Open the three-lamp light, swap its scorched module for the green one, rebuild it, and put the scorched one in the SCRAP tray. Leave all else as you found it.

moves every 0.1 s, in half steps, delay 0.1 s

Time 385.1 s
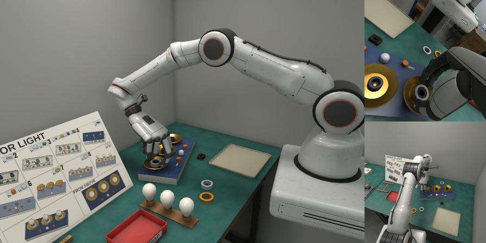C522 R473634486499600499590501456045t521532677i534598678m508599677r485560581l468558574e527525457

R498498499503400499500t500501500r501496506l501498507
R500498500503402499500i500501500m500501501r501498505l501499506
R501498498503402499500
R500496500503402499500r500500503
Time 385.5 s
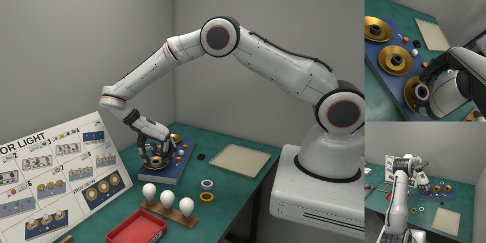C522 R472634486499600499596501529045t522533677i534600678m509600678r486556590l469556583e526517446

R500496500503402499500r499501502l501500501
R501498498503402499500r499501502
R501498498503402499500l500500501
R502498496502402501500r500501501
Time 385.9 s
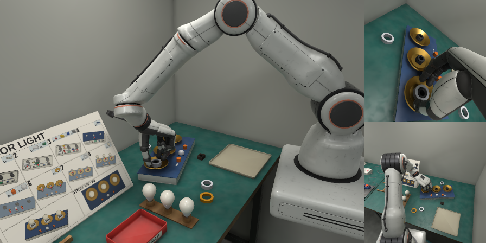C522 R472634486500600500550500586045t522533677i534599678m509600678r486556593l470556584e534503437

R501498498502400501500t500503500i500498500m500497500
R501498498501402503500t500505500i500496500m500495500
R502498496499410502500t499500500i500496500m500495500
R504502495499444502500t499499500i500496500m500495500
